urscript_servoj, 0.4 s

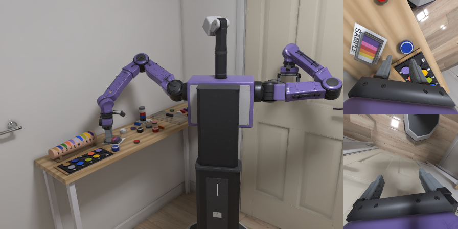R joints 78 95 135 129 -5 -151 102, 321 -368 279, 0 0 -100, 0 100 0, 94. L joints 138 47 -103 113 86 -66 -32, -67 618 75, 0 1 -100, -96 -28 0, 48. Torso joints 754. Base. Camera -1536 -129 756, 91 23 -33, 23 -97 -5
servoj([1.3547, 1.6576, 2.3526, 2.2491, -0.0835, -2.6367, 1.7775]) # right
rq_move(0) # right
servoj([2.4075, 0.8118, -1.7929, 1.9699, 1.4947, -1.1584, -0.5551]) # left
rq_move(124) # left
set_torso([0.754])
set_base([0.000, 0.000, 0.0000])

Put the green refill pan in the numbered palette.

servoj([1.3558, 1.6596, 2.3495, 2.2494, -0.0880, -2.6310, 1.7714]) # right
servoj([2.3137, 0.4650, -1.5394, 2.1917, 1.4624, -1.0617, -0.3648]) # left
set_base([0.000, 0.000, 0.0003])
